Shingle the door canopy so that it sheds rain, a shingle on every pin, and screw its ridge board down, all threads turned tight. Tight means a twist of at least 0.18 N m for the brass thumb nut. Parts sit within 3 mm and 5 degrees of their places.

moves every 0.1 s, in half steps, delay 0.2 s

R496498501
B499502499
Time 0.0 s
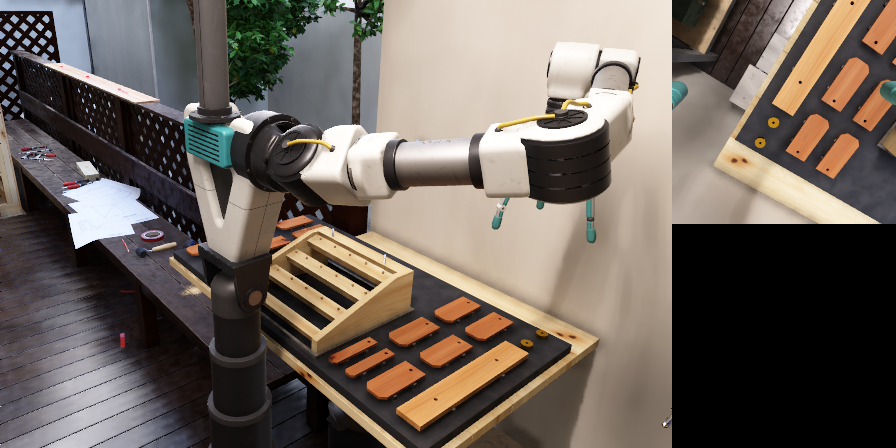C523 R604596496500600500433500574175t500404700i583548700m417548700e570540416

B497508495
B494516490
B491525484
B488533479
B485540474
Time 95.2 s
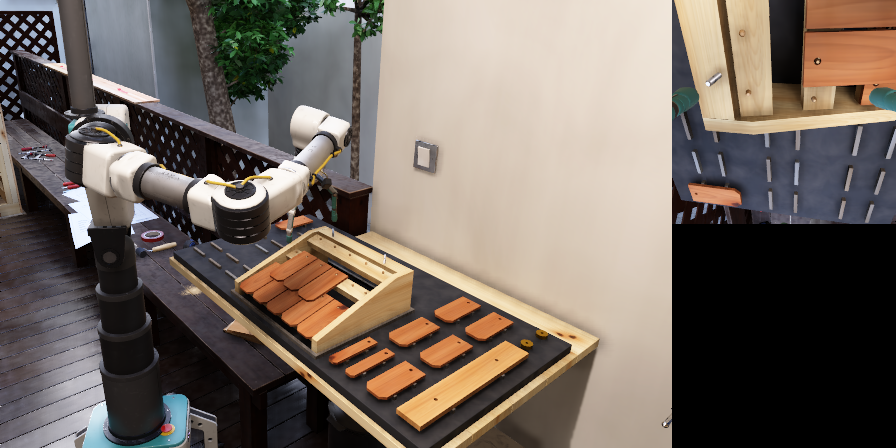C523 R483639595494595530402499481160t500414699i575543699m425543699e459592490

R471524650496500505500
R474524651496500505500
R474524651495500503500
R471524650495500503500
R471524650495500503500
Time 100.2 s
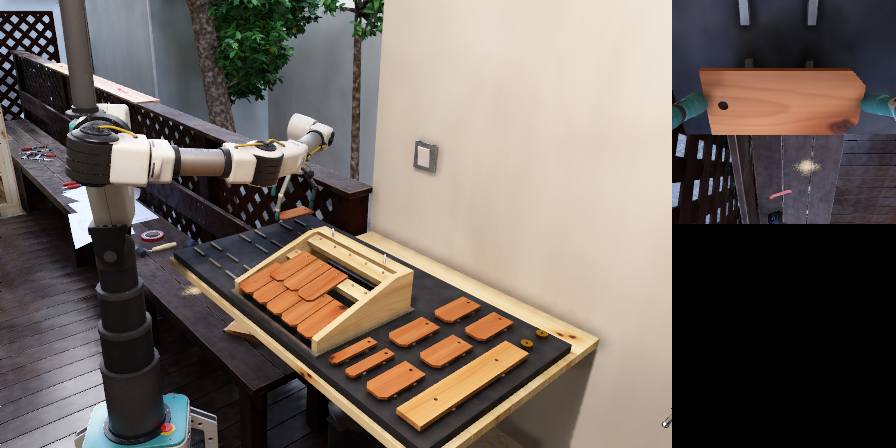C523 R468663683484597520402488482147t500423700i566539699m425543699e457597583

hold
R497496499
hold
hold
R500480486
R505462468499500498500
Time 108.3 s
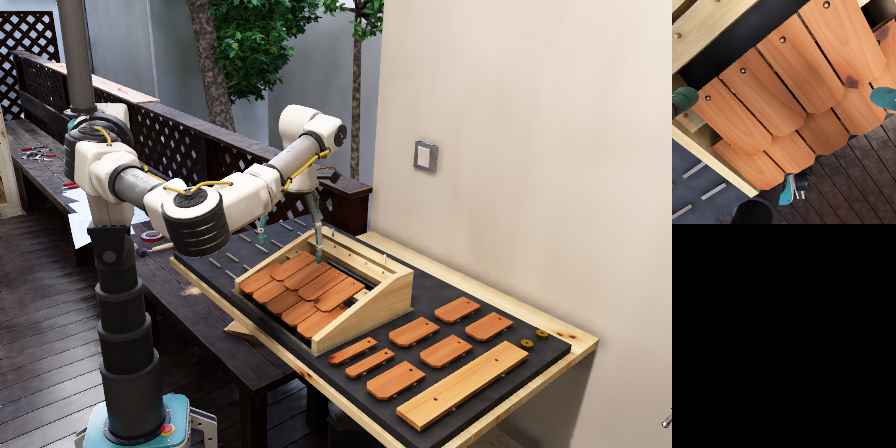C523 R483634552499600509461508408160t500414699i575544699m425543699e444587469

R468458531489460498500e523458530
R481476518
hold
hold
hold
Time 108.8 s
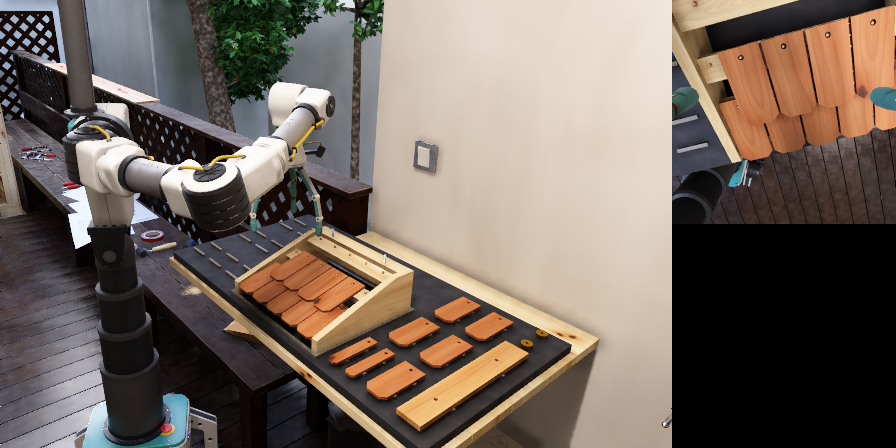C523 R477626558500600500493500400160t500414699i575544699m425543699e451579477

hold
B500499501
B501493504
B503485508
B505476513
B506469517
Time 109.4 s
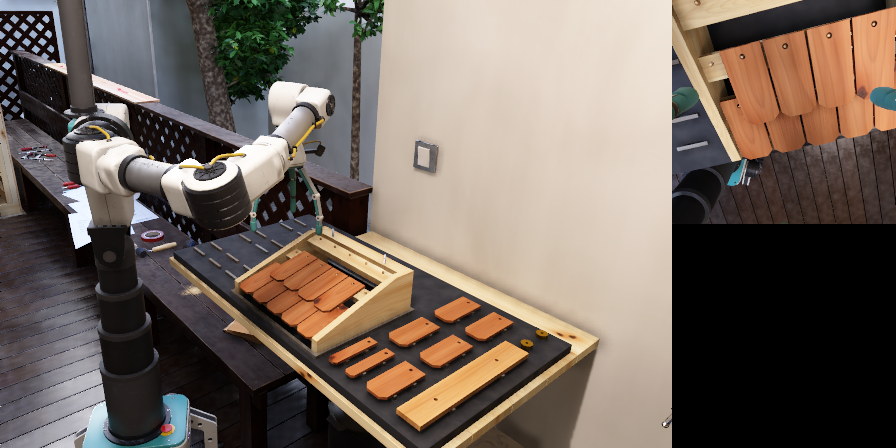C523 R477626558500600500494500400160t500414699i575544699m425543699e452579476

B508461522
B509455525
B511449529
B512444532
B514440535
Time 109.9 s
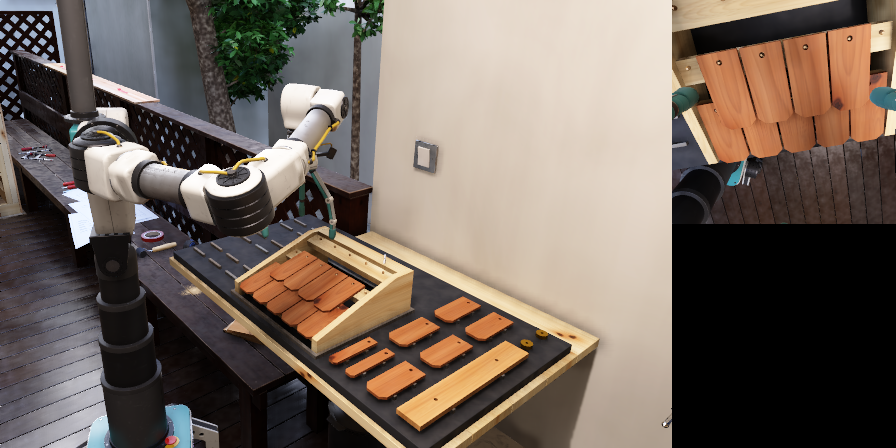C523 R485626550500600500501500400160t500414699i575544699m425543699e465579466

B514436537
B515433538
B515430539
B516430540
B516430540
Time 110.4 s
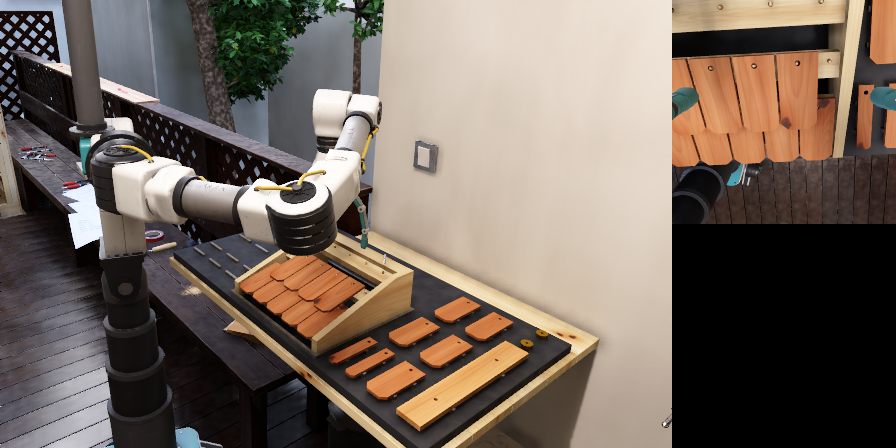C523 R502626536500600500513500401160t500414699i575544699m425543699e492579451

B516431539
B515432538
B514435537
B513439535
B512444532
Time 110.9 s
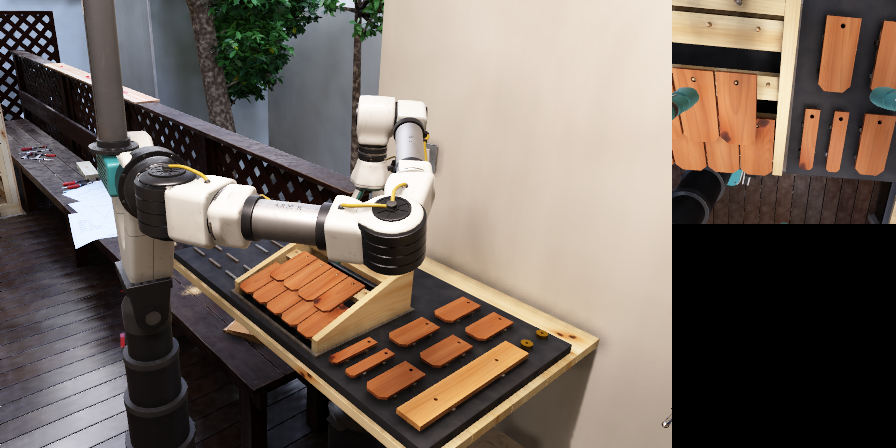C523 R524626524500600500527501404160t500414699i575544699m425543699e526579439

B511449529
B509455525
B508462522
B506469518
B505477513
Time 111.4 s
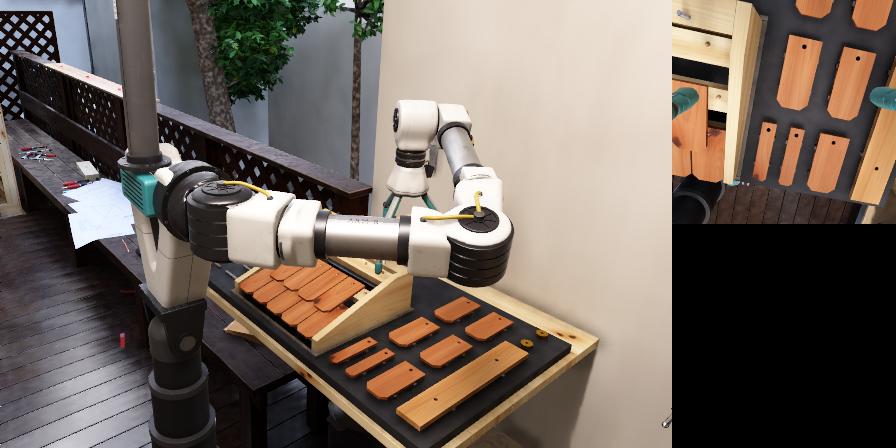C523 R542626516499600500537501407160t500414699i575544699m425543699e553579433

B503485508
B502493504
hold
hold
hold
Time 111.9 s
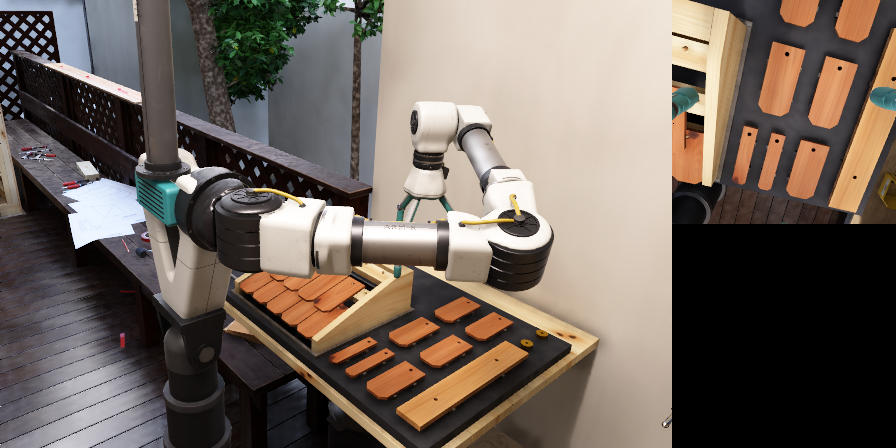C523 R549626514499600500541501409160t500414699i575544699m425543699e564579432

hold
hold
hold
hold
hold
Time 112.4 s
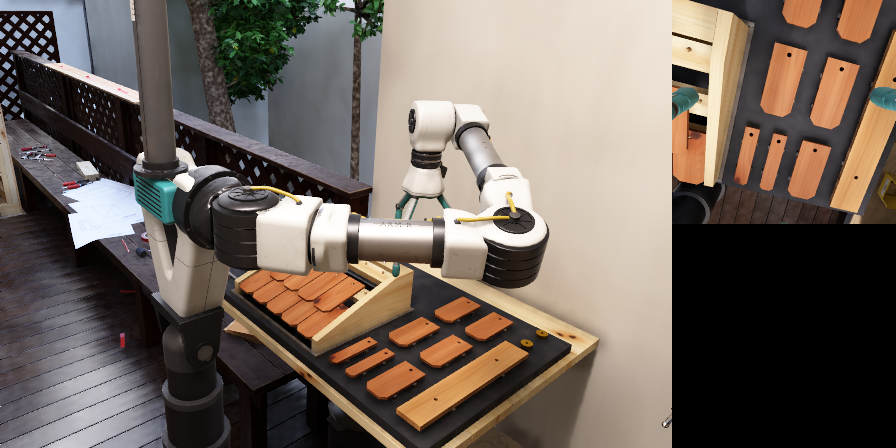C523 R548626515500600500541500409160t500414699i575544699m425543699e563579431

hold
R486512493499492498500e498496482
R473528485498482497500e496490476
R458550473495464496500
R448564465491450494500
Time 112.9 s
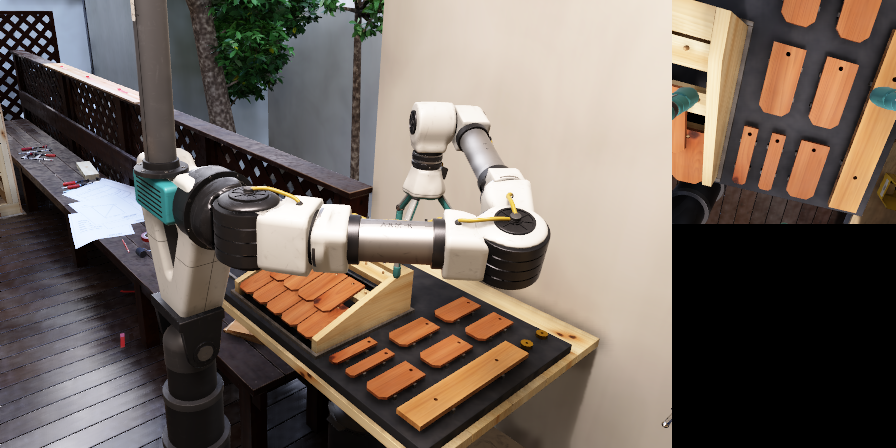C523 R548627514500600500543500410160t500414699i575544699m425543699e563579431

R443576462488434493500
R443580462486424493500
R446578464484418494500
R446574467481416496500
R448572470479416497500
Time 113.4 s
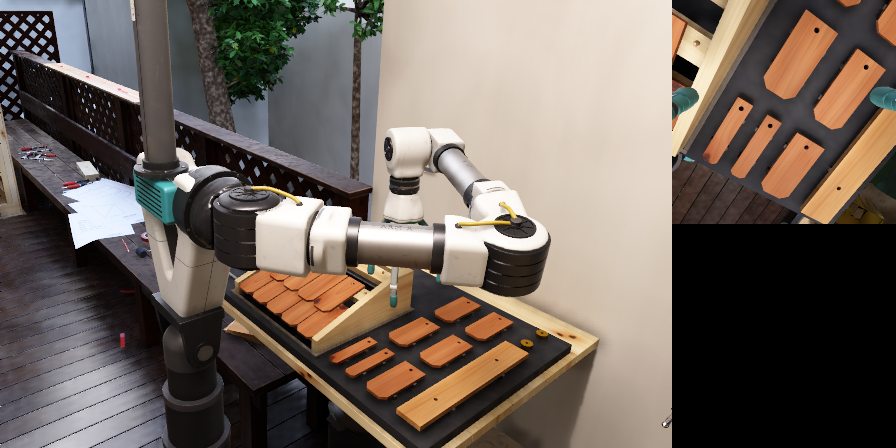C523 R539640507505600495572493431160t500414699i575544699m425543699e563580428

R448572473477416498500e504524527
R447574475478418500500e503524529
R443578476478420500500
R439576478479428502500e502526542
R442572482482438502500e501514545
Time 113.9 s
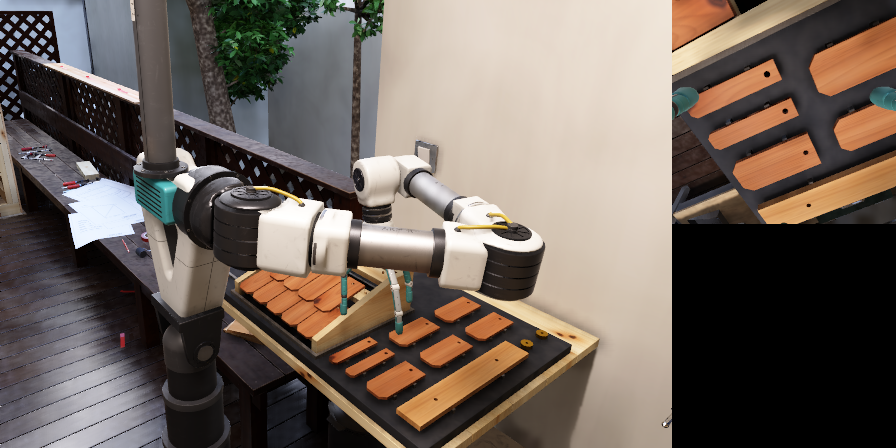C523 R530654501512598486597485481160t500414699i575544699m425543699e564585434

R453562484485454503500e502508532
R464552486489470502500e502504521
R479534490e501508504
R488518493
R493508497
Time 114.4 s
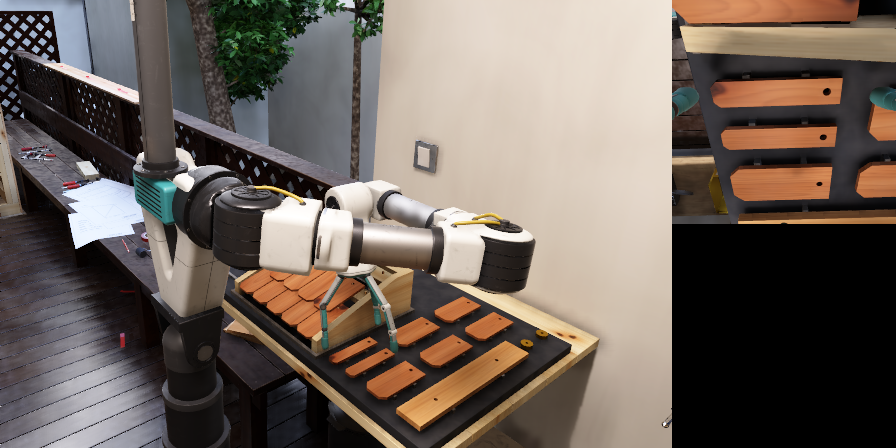C523 R521667497517597480598487517160t500414699i575544699m425543699e564589443

hold
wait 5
R497498499
hold
hold
R501512497
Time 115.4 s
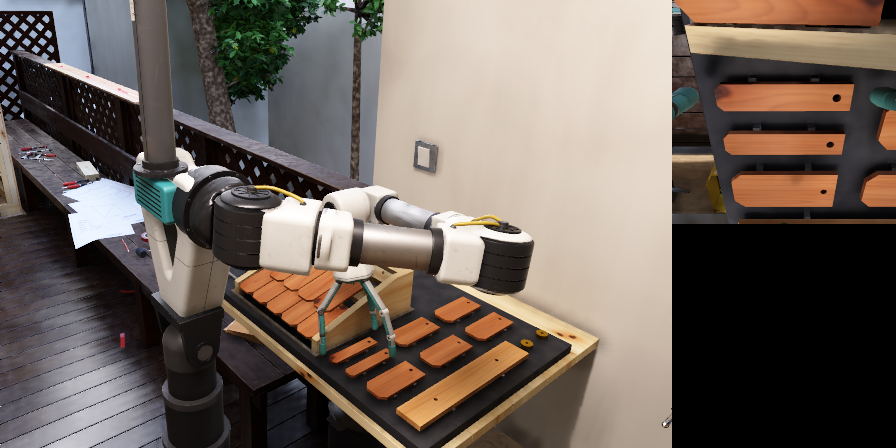C523 R521669497517597480597487518160t500414699i575544699m425543699e564590443

R501526494500498500500
R503534493
R503532493
R501520494
hold
hold
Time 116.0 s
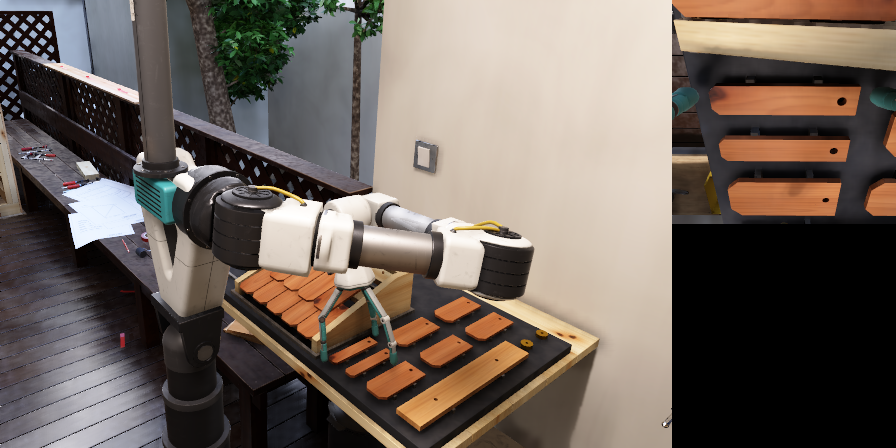C523 R521673496517597480597487519160t500414699i575544699m425543699e564592442

hold
hold
Rt500510500i492495500
hold
Ri492495500
Rt500502500
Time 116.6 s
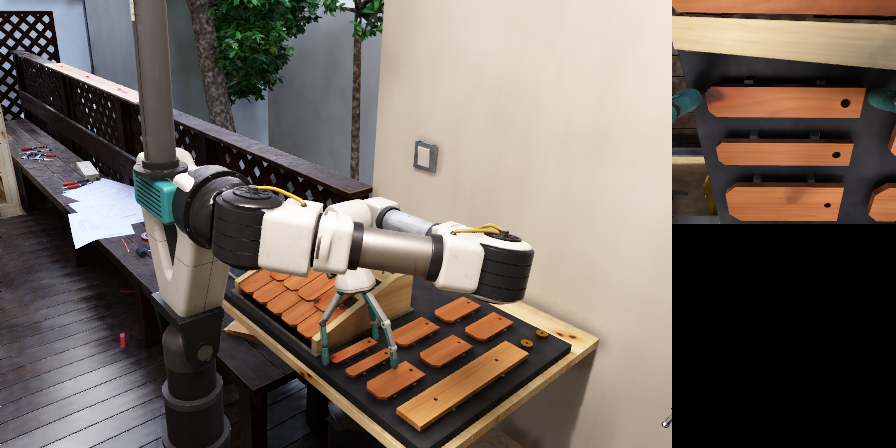C523 R522674495517597480597487519150t500422699i569540700m425543699e564592441

Rt500503501i495496500
Rt500505501i494495500
Rt500506502i493494501
Rt500507502i493493502
Rt500508501i494491502
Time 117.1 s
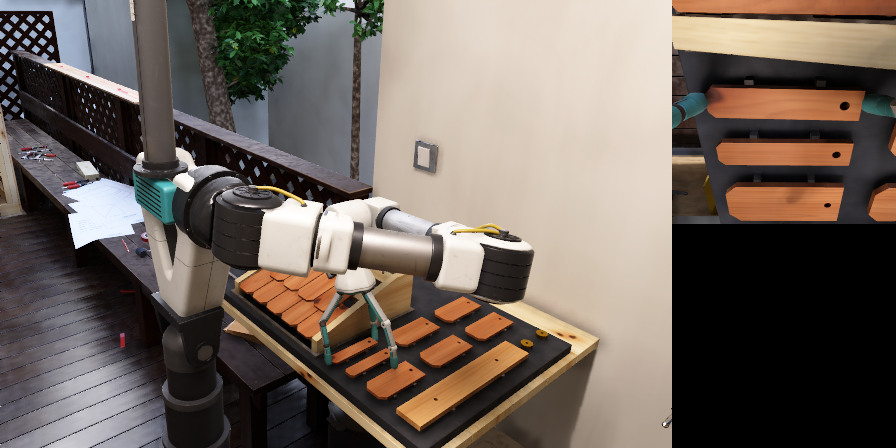C523 R522674495517597480597487519148t500423699i566539699m425543699e564592441

Ri494489503
hold
hold
R497478502502500499500
R497456502502500496500
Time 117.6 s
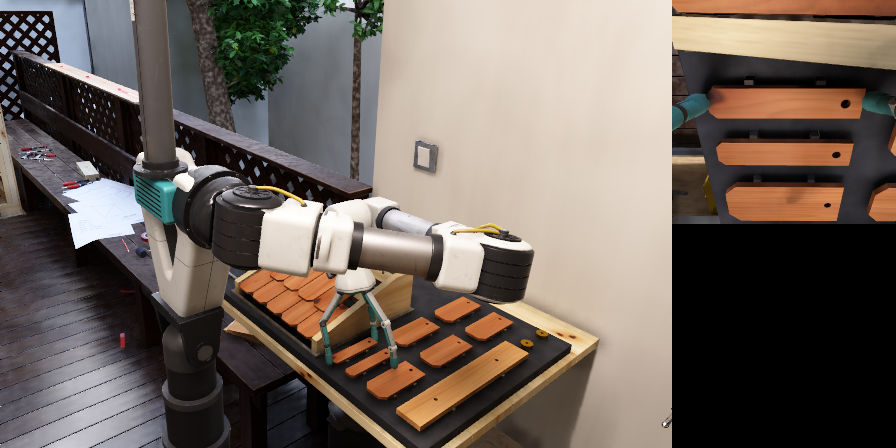C523 R522674495517597480597487519147t500424700i568539700m425543699e564592441

R494426506506500494500
R492412510507500493500
R492426510506500494500
hold
hold
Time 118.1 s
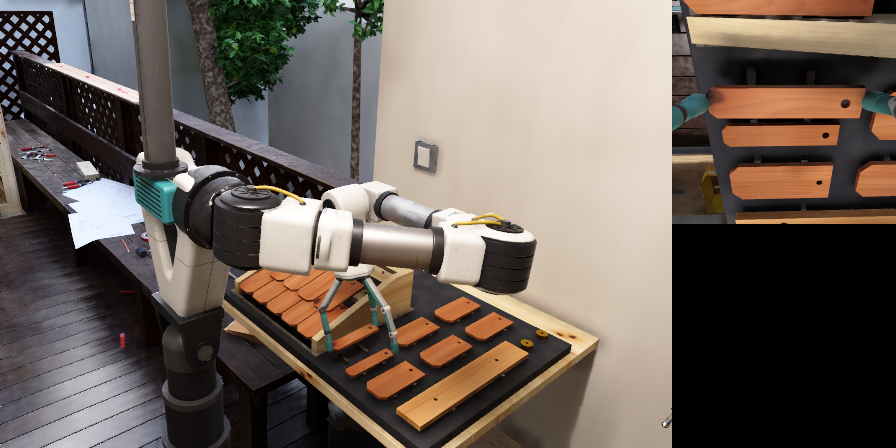C523 R522664497519597483597484519148t500424700i568539700m425543699e564588442

R497492499
hold
hold
R496480505501500497500e502472499
R493462512502498496500e501450509
R488444532506498494500e502436528
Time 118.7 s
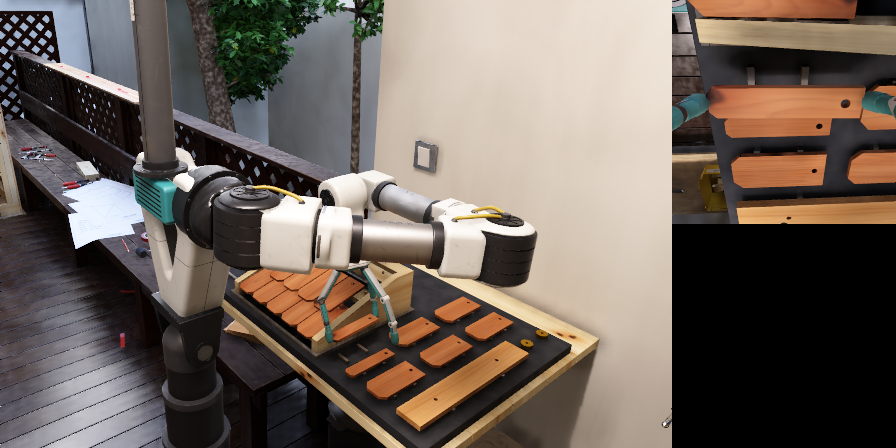C523 R521661497520597484597483518148t500424700i568539700m425543699e565586443

R483438553508498490500
R478442575511498488500e491422579
R477454591513498487500e487432591
R481478593513498487500
R484502583511498488500
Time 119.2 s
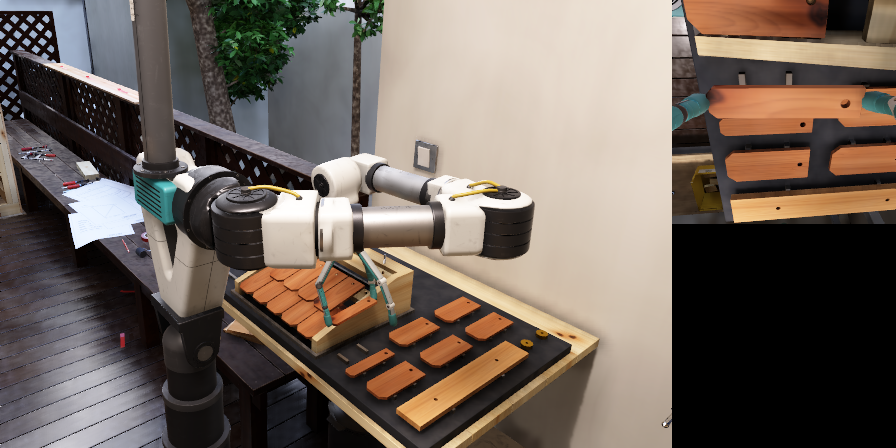C523 R520652503525596487596478519148t500424700i568539700m425543699e564576451

R493524561
R498534540
R502528521503500498500
hold
R499506503
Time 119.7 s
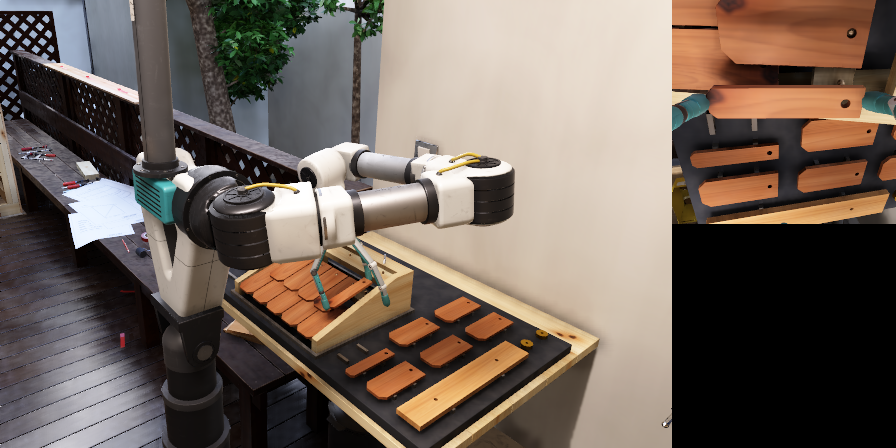C523 R519652518531595493594470518148t500424700i568539700m425543699e562571466

hold
hold
hold
R496508501501502497500
R496518501502504496500
R497522502501504494500
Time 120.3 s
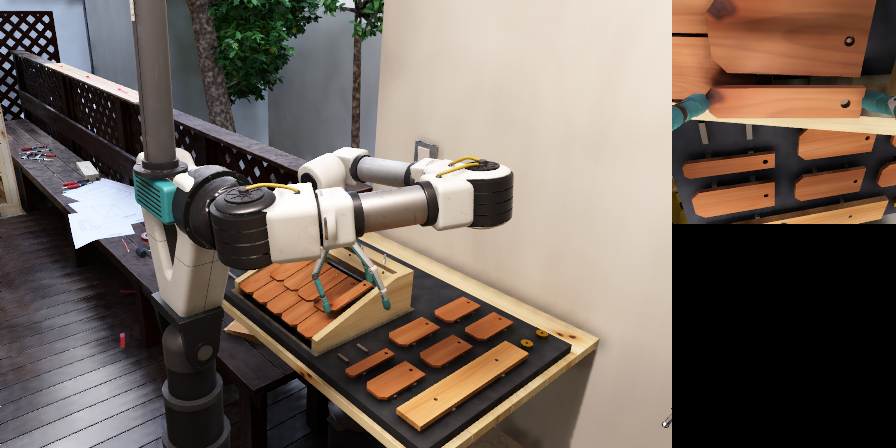C523 R519654519532595494594470518148t500424700i568539700m425543699e562572467

R499522503
R501516504
R499512503
R499508503
hold
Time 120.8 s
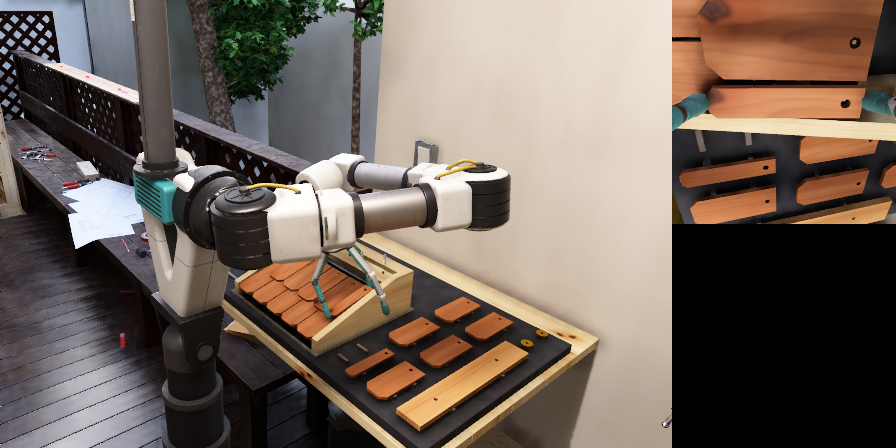C523 R520658520534594494593467516148t500424700i568539700m425543699e562574469

hold
hold
Rt500490500i508505500
hold
Rt500489500i509505499
